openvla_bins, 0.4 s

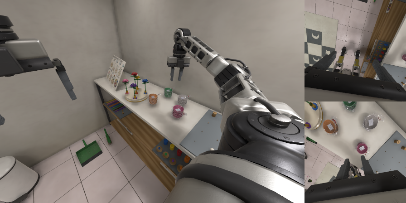R 137 -134 593, -1 82 57, 100 -3 6, 34. L -247 7 223, 0 82 57, 71 -41 58, 110. Base. Head -45 35. Camera 503, 0 -82 -57

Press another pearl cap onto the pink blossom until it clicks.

128 128 128 128 128 128 80 128 128 128 128 128 128 255 43 128 128 128 128
